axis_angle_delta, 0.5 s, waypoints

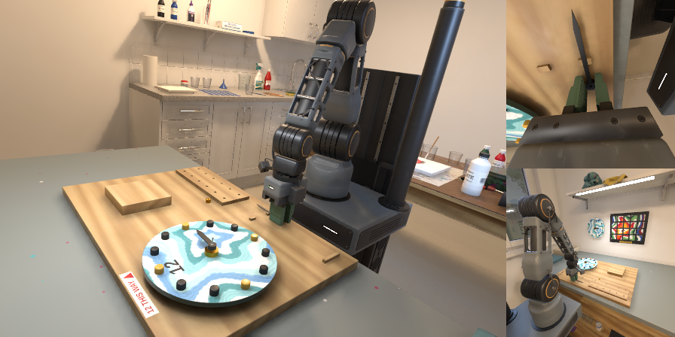R 324 66 33, 0 0 -100, -100 0 0, 17. Base. Camera 858 517 393, -64 -69 -33, -75 65 12

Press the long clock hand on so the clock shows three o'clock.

position: 0.2 0.0 3.1; rotation: 0.00 -0.01 1.00 1.0; gripper: 0.0
